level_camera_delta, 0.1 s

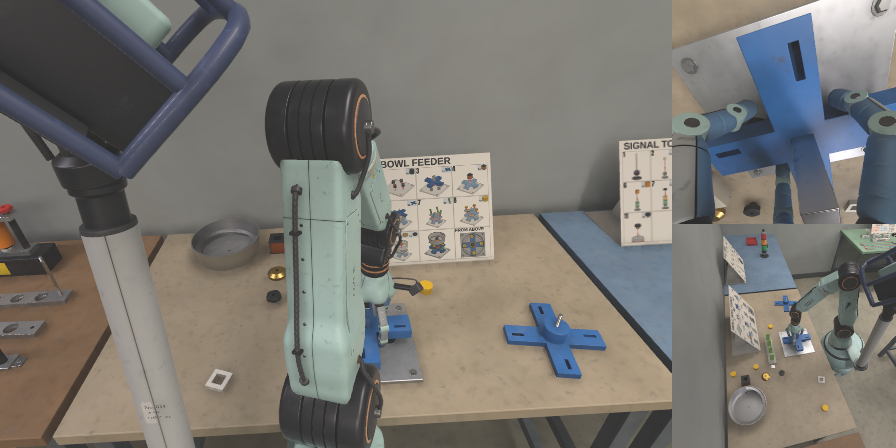R 46 671 626, -5 100 -3, -69 -5 -72, 86, tips 0 -39 146, 51 27 147, -50 27 147. Base. Camera 718, -3 54 84, 100 5 0

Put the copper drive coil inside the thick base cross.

R500500500500500500550t500470500i519513499m482512499
